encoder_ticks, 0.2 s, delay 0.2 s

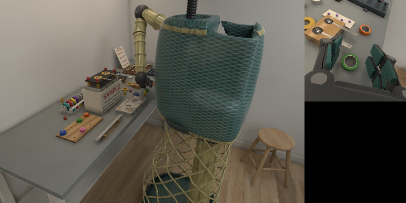R joints 108 28 22 139 -120 -98 10, 449 -369 916, 23 -81 -53, -96 -27 -1, 62. Torso joints 753. Base. Camera -202 945 1575, 36 -79 -49, -91 -42 2
3282,2363,2297,3632,688,931,2166,62,753,0,0,2048

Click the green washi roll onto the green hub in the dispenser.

3238,2349,2292,3601,673,939,2182,62,753,0,0,2048
